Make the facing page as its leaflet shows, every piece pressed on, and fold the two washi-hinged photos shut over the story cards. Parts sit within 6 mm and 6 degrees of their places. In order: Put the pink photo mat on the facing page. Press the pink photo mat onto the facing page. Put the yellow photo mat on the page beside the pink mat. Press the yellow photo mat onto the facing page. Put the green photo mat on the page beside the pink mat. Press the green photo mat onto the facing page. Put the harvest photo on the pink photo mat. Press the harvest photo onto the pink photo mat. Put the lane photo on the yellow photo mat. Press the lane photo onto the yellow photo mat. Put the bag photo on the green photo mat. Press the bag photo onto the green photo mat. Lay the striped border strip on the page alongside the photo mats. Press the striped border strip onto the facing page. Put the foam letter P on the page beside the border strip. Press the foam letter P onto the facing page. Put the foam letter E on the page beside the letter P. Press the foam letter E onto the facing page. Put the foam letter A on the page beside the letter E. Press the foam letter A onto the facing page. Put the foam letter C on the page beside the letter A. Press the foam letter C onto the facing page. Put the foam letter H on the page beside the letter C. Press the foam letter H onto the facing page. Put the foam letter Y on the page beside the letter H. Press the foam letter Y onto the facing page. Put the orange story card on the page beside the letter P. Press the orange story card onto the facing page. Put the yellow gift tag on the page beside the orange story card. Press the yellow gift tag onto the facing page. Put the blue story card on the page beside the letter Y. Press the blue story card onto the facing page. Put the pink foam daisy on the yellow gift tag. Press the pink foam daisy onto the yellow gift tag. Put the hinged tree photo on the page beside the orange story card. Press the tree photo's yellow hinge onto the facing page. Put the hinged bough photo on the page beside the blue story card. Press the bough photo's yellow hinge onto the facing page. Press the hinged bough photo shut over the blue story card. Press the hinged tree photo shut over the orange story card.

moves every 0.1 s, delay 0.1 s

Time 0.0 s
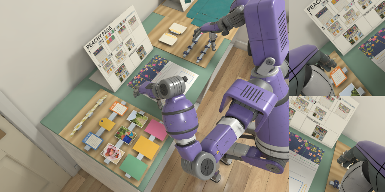C555 R576679455500600500425500566096t515488623i521606624m504606625r487607622e641646496 L507688375500600500575500434096t515512623i521394624m504394625r487393622e549686305

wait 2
Li501500500r500511501
Li502500500m501500500r500542494
Li502500500m502500500r502563467
Lr503549448
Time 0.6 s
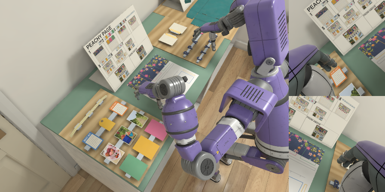C555 R576679455500600500425500566096t515488623i521606624m504606625r487607622e641646496 L507688375500600500575500434096t515512623i523395624m505394625r487424619e549686305

Lr502522457
Lr501502478
Lr500500492
hold
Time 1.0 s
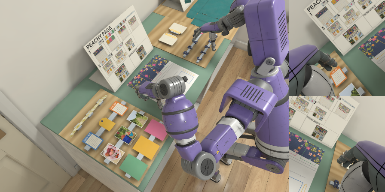C555 R576679455500600500425500566096t515488623i521606624m504606625r487607622e641646496 L507688375500600500575500434096t515512623i523394624m506394625r490460569e549686305

Rm500498500
Ri498500500m500481499r500489501
Ri496500500m500456485r500458494
Ri495500500m502446462r502437467
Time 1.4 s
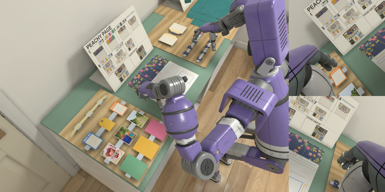C555 R576679455500600500425500566096t515488623i520606624m504593625r487599622e641646496 L507688375500600500575500434096t515512623i523394624m506394625r490460566e549686305

Rm502460457r503451448
Ri498500500m502484470r502480458
Rr501497480
Rm500499494r500499493
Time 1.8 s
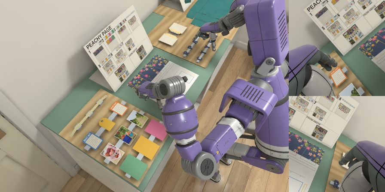C555 R576679455500600500425500566072t515488623i516605624m506544580r490540572e641646496 L507688375500600500575500434096t515512623i523394624m506394625r490460566e549686305

Rm500500496r500500495
R500497500m500500497e497502501 L500497500
R501490500e493503502 L500490500e500492500
R501482499e491499501 L501482500e500484500
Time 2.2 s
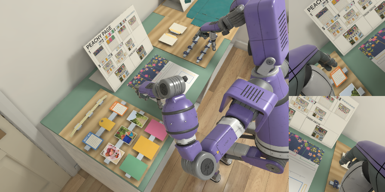C555 R576678455500600500425500566072t515488623i515606624m506544575r490540566e640646497 L507687374500600500575500434096t515512623i523394624m506394625r490460566e549685305

R500476499e491493499 L501475499e501477500
R500474500e493489498 L500474499e501474499
R500476500e495488499 L499476500e502475499
R499480501e496488499 L500479501e502477498
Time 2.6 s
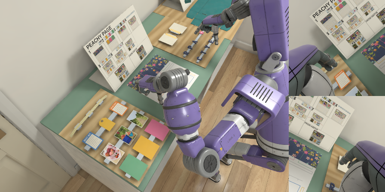C555 R576668454500600500425500566072t515488623i515606624m506544575r490540566e637644496 L507677374500600500575500434096t515512623i523394624m506394625r490460566e549676305

R499485500e497489500 L500485501e502482499
R499493500e497495500 L499493500
R500499500e498500500 L499499500
Re499502500
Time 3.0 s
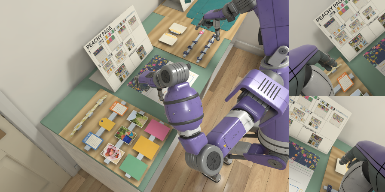C555 R576663454500600500425500566072t515488623i515606624m506544575r490540566e635640496 L507672374500600500575500434096t515512623i523394624m506394625r490460566e549668304

hold
R500499500
hold
B499499505
B498497517
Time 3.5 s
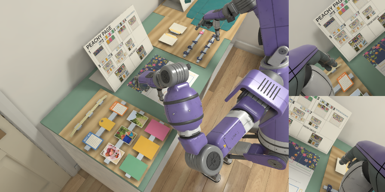C555 R576663455500600500425500566072t515488623i515606624m506544575r490540566e635640496 L507672374500600500575500434096t515512623i523394624m506394625r490460566e549669304

B496495531
B493493545
B492491556
B491489565
